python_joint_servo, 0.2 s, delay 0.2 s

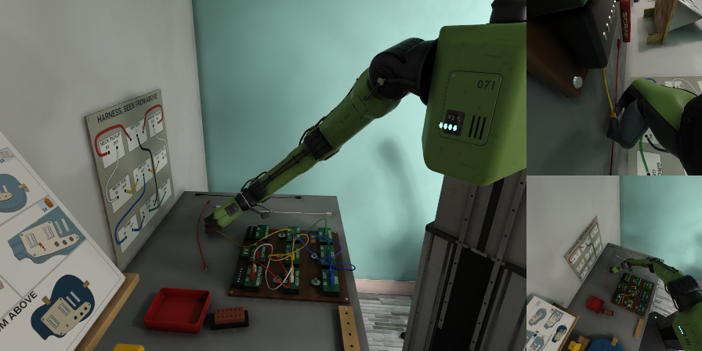R joints -17 49 40 35 -5, 313 -666 806, 45 -63 -64, 86 50 11, 0, tips 17 35 106, 19 55 108, 7 45 64, -10 42 57. Torso joints 804. Base. Camera 689 270 1412, -50 -78 -38, -84 55 -2
arm.servo_j([-0.293, 0.856, 0.690, 0.616, -0.083])
arm.gripper.move(0.000)
arm.move_thumb(0.017, 0.035, 0.106)
arm.move_index(0.019, 0.055, 0.108)
arm.move_middle(0.007, 0.045, 0.064)
arm.move_ring(-0.010, 0.042, 0.057)
torso.move(0.804)
base.move(0.000, 0.000, 0.000)

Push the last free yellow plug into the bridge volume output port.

arm.servo_j([-0.385, 0.925, 0.813, 0.552, 0.029])
arm.move_thumb(0.018, 0.038, 0.105)
arm.move_index(0.020, 0.052, 0.106)
arm.move_middle(0.007, 0.045, 0.066)
arm.move_ring(-0.010, 0.043, 0.058)
